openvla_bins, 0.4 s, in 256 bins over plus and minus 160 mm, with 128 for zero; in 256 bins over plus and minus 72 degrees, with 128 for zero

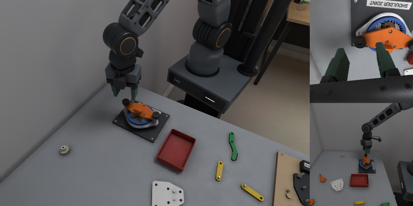R -97 -36 631, -4 67 74, 97 19 -12, 50. Base. Camera 566, 5 -67 -74

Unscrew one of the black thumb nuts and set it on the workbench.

125 144 147 128 127 129 95 128 128 128
